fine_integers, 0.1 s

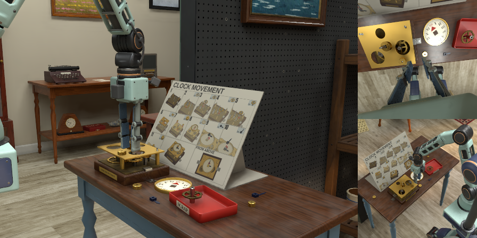R 433 89 126, 0 0 -100, 22 -98 0, 33. Base. Camera -32 -847 395, 55 81 -19, 83 -56 1
43261,8890,12645,31210,3505,-6,3330,0,0,0

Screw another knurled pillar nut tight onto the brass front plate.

43278,7612,12099,29681,10074,81,3331,-9,-5,0
